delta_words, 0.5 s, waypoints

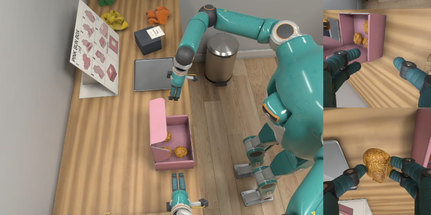R -4 997 722, -20 98 1, -3 1 -100, 34, tips 0 -26 145, 12 26 146, -12 25 147. L 6 956 290, -4 71 71, 4 71 -70, 50, tips 0 34 146, 12 -33 147, -12 -33 147. Base. Camera 1115, -5 84 54, 100 5 0

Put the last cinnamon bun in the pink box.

R right 17 down 9 near 132 tipaway 6 ccw 3 tipright 6 close 3t500501500i500498500m500499499 L right 0 open 1t500500500i500499500m500500500 B500500500
